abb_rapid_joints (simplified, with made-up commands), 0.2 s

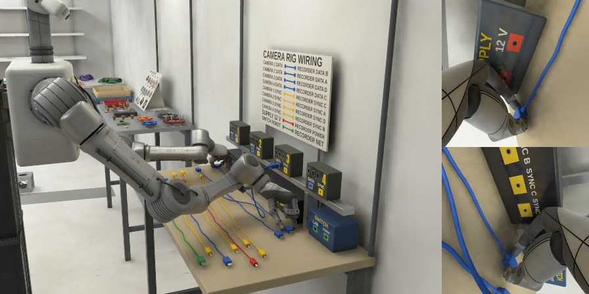R joints 39 16 -39 67 -13 -82 29, 741 -265 16, -7 -64 -77, 100 -4 -5, 8, tips 16 33 134, 17 68 136, 7 47 80, -11 44 71. L joints 31 23 -22 67 -17 -62 18, 759 427 16, 5 64 -77, -100 2 -5, 6, tips 16 -35 135, 16 -68 135, 7 -47 81, -11 -43 72. Torso joints 822. Base. Camera 57 -1441 652, 35 90 -27, 93 -36 0
T_ROB_R: MoveAbsJ [38.8,16.4,-39.4,67.4,-12.9,-82.5,29.5], v10, fine, tool0;
T_ROB_R: g_MoveTo 8.4;
T_ROB_R: Set_thumb [15.7,33.1,133.9];
T_ROB_R: Set_index [16.7,68.3,135.5];
T_ROB_R: Set_middle [7.2,47.2,79.6];
T_ROB_R: Set_ring [-10.6,43.5,71.0];
T_ROB_L: MoveAbsJ [30.9,23.4,-22.2,67.2,-16.9,-62.1,17.6], v10, fine, tool0;
T_ROB_L: g_MoveTo 6.4;
T_ROB_L: Set_thumb [15.9,-34.8,134.6];
T_ROB_L: Set_index [16.4,-67.9,135.4];
T_ROB_L: Set_middle [6.9,-47.0,80.6];
T_ROB_L: Set_ring [-10.9,-43.3,71.8];
Set_torso [822.1];
Set_base [0.0,0.0,0.0];

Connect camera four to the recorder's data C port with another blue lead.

T_ROB_R: g_MoveTo 3.8;
T_ROB_R: Set_thumb [15.4,35.4,133.9];
T_ROB_R: Set_index [16.7,63.3,135.5];
T_ROB_R: Set_middle [7.1,47.3,79.7];
T_ROB_R: Set_ring [-10.6,43.7,70.7];
T_ROB_L: g_MoveTo 0.0;
T_ROB_L: Set_thumb [16.6,-38.0,134.5];
T_ROB_L: Set_index [17.4,-62.9,135.4];
T_ROB_L: Set_middle [6.8,-46.3,80.2];
T_ROB_L: Set_ring [-10.7,-43.3,72.2];
